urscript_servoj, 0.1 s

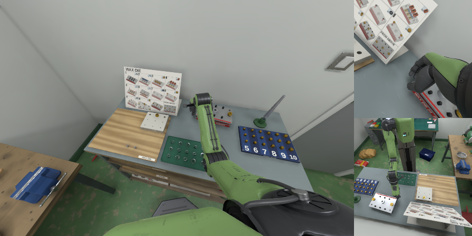R joints 30 4 88 -81 6, 634 -195 102, 0 0 -100, 99 -12 0, 20, tips 16 29 124, 24 64 125, 6 64 125, -10 40 66. Torso joints 775. Base. Camera 126 -12 675, 63 -10 -77, -15 -99 0
servoj([0.5227, 0.0723, 1.5425, -1.4203, 0.1018])
rq_move(203)
set_thumb([0.016, 0.029, 0.124])
set_index([0.024, 0.064, 0.125])
set_middle([0.006, 0.064, 0.125])
set_ring([-0.010, 0.040, 0.066])
set_torso([0.775])
set_base([0.000, 0.000, 0.0000])

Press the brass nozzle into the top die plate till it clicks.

servoj([0.5236, 0.0708, 1.5428, -1.4214, 0.0977])
set_thumb([0.015, 0.030, 0.124])
set_index([0.024, 0.065, 0.126])
set_base([0.000, 0.000, 0.1079])
